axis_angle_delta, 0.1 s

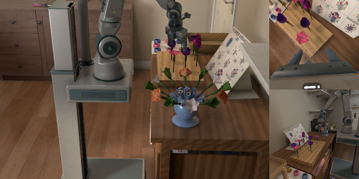R 406 195 244, 15 36 -92, 74 -66 -13, 83. Base. Camera 242 -1600 889, -3 89 -45, 100 4 0

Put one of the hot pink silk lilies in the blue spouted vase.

position: -0.4 4.9 -1.0; rotation: -0.28 -0.27 0.92 13.4
base: 0.0 0.0 0.0
